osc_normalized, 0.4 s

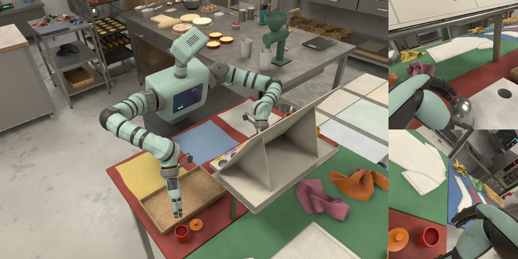R 652 -412 988, 0 0 -100, 87 -50 0, 66, tips 13 1 105, 18 79 105, 4 79 105. L 588 39 916, -5 -54 -84, -100 10 0, 54, tips 13 -6 105, 18 -72 106, 3 -72 105. Base. Camera 1230 -691 1828, -66 43 -62, 59 80 -7

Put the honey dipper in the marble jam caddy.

[0.000, 0.000, 0.000, 0.000, 0.000, 0.000, -0.63, 0.000, 0.000, 0.000, 0.000, 0.000, 0.000, 0.000, 0.000, 0.000, -0.034, 0.245, 0.207, 0.089, -0.021, -0.005, -0.23, -0.002, -0.017, 0.000, 0.000, 0.011, 0.000, 0.000, 0.008, 0.000, 0.000, 0.000, 0.000]
